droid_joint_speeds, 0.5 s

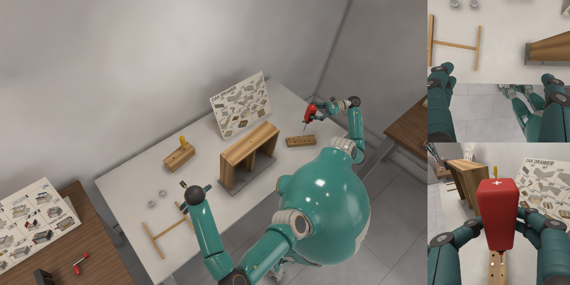R joints -5 36 73 110 -59 99 -140, 261 -479 253, 69 67 -25, 70 -72 0, 35, tips 0 -26 144, 12 26 146, -12 26 146. L joints 145 110 -111 116 -64 76 -67, 421 337 327, 27 -28 -92, -21 -95 22, 126, tips 0 75 146, 12 -74 147, -12 -74 146. Torso joints 450. Base. Camera 42 684 1403, 37 -47 -80, -79 -61 -2

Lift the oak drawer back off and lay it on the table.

[0.17, 0.02, -0.24, 0.34, -0.35, -0.44, 0.38, 0.84, 0.000, 0.000, 0.000, 0.000, 0.000, 0.000, 0.000, 0.000, 0.000, -0.07, -0.39, 0.11, 0.08, 0.11, -0.08, -0.17, 0.11, 0.000, -0.018, -0.001, 0.000, 0.017, 0.000, 0.000, 0.017, 0.000, 0.000, 0.000, 0.000, 0.000]
